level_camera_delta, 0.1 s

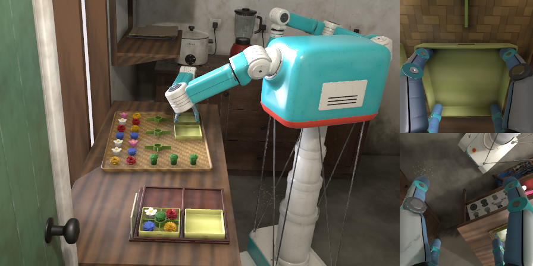R 363 512 1851, 0 100 0, -94 0 -33, 126, tips 0 -73 123, 72 0 123, 0 72 123, -72 0 123. L -24 769 1778, 0 100 2, -77 -1 64, 121, tips 0 67 124, 67 0 123, 0 -67 124, -67 0 124. Base. Camera 792, 2 43 90, 100 -5 0

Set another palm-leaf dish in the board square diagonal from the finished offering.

R500500500 L499495500500500500504t500502499i502500500m500498500r498500499 B500500500
